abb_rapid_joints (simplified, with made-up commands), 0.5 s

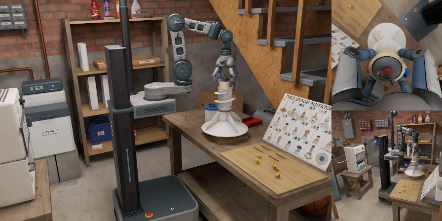R joints 22 2 -14 129 0 66 -117, 438 -164 334, 0 0 -100, -5 100 0, 83, tips 0 -50 157, 51 0 157, 0 52 157, -51 0 157. Torso joints 595. Base. Camera -402 -1599 712, 29 90 -31, 95 -32 -5
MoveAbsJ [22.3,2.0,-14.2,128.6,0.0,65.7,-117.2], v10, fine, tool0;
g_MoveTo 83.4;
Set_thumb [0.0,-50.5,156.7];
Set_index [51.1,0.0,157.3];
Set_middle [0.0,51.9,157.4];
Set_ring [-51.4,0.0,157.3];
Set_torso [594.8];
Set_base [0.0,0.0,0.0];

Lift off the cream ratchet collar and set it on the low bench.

MoveAbsJ [22.4,1.7,-16.4,121.8,0.2,74.6,-117.2], v100, fine, tool0;
g_MoveTo 68.5;
Set_thumb [0.0,-34.5,153.1];
Set_index [23.9,0.0,150.4];
Set_middle [0.0,23.7,150.4];
Set_ring [-24.2,0.0,150.4];
